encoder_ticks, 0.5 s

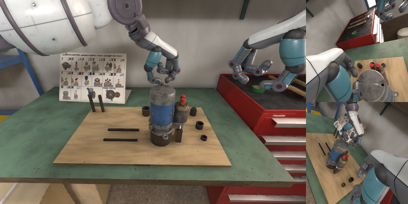R joints 2 109 61 127 106 -66 24, 569 -240 298, 0 0 -100, 85 53 0, 12, tips 24 36 134, 26 81 136, 9 54 93. L joints 140 38 -85 104 101 -65 12, 704 -23 246, -4 0 -100, -53 85 2, 5, tips 24 -39 133, 27 -75 136, 9 -55 84. Torso joints 324. Base. Camera 256 2 437, 86 2 -52, 2 -100 0
2070,3293,2745,3492,3249,1293,2320,12,24,36,134,26,81,136,9,54,93,3636,2475,1077,3228,3192,1306,2182,5,24,-39,133,27,-75,136,9,-55,84,324,0,0,2048

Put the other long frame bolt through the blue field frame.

2070,3293,2745,3492,3249,1292,2320,12,24,35,133,26,81,136,9,54,93,3642,2473,1084,3221,3200,1296,2179,7,24,-39,133,27,-77,136,9,-55,92,324,0,0,2048
